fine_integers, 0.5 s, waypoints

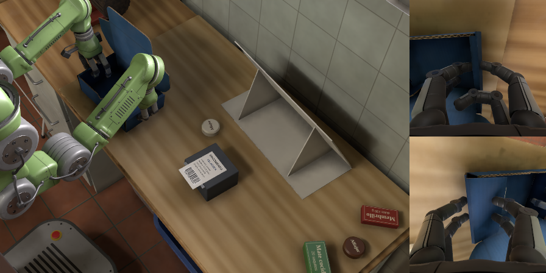R 496 -109 83, 5 32 -95, 8 94 33, 42, tips 19 -25 147, 18 33 144, -18 35 145, -18 -25 147. L 524 125 59, 1 -10 -99, 17 98 -10, 4, tips 19 9 140, 18 -11 135, -18 -41 146, -18 -23 92. Base. Camera -91 -913 1298, 43 39 -82, 67 -75 0
49590,-10899,8313,1380,30646,5127,4240,1852,-2524,14709,1842,3316,14356,-1842,3464,14521,-1842,-2550,14730,52366,12471,5946,2608,31115,-1602,445,1913,948,13983,1842,-1097,13504,-1842,-4118,14644,-1842,-2273,9232,0,0,0

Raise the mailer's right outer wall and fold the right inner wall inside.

50259,-10937,7990,1303,30763,4653,2678,1877,-2479,14615,1842,2867,14692,-1842,2856,14806,-1842,-2404,14699,52934,12511,5550,2607,31179,-1710,16,1921,-487,13144,1842,390,12573,-1842,-4139,14602,-1842,-1755,10360,-28,20,14
